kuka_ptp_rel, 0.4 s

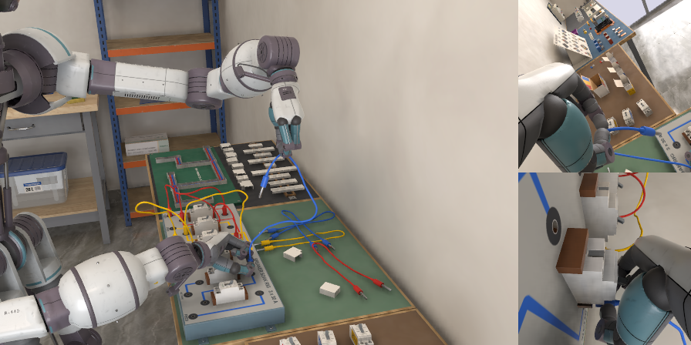R joints 32 33 -47 102 73 -25 -94, 669 27 76, 81 32 -50, -25 95 20, 0, tips 23 44 132, 28 70 134, 9 55 80. L joints 80 31 -56 87 82 -76 -13, 753 30 378, 1 -3 -100, -47 88 -4, 0, tips 25 -48 134, 28 -65 135, 9 -56 78. Torso joints 569. Base. Camera 1005 -1167 843, -24 89 -38, 97 24 -4

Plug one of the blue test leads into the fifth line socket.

R: PTP_REL {A1 2.02, A2 -1.65, A3 1.22, A4 -0.20, A5 -7.19, A6 -10.40, A7 15.48}
R: GRIP(0.5)
L: PTP_REL {A1 0.06, A2 -0.03, A3 -0.02, A4 0.08, A5 -0.06, A6 -0.03, A7 0.12}
